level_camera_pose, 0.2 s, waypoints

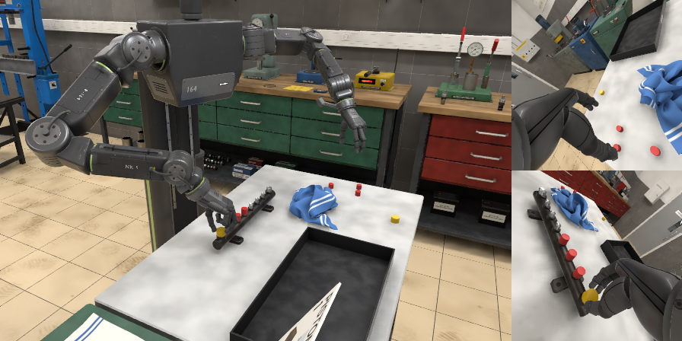R -86 538 875, -1 100 0, 100 1 6, 19, tips 12 22 105, 21 54 105, 5 54 106, -9 35 50, -19 34 46. L 314 433 1225, 0 100 0, -45 0 89, 74, tips 13 2 104, 20 -84 105, 5 -85 105, -9 -34 56, -18 -33 50. Base. Camera 603, 0 40 92, 100 -1 0
R479635469499600500600501506019t500500500i500500500m500500500r500500500l500500500 L578608556500600500455500589074t500500500i500500500m500500500r500500500l500500500 B500500500

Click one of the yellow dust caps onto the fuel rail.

R479625469500600500600500506029t500495500i500506500m500507500r500500502l500500499 L571618561500600500482500598039t500483500i500519500m500520500r500500499 B500500499
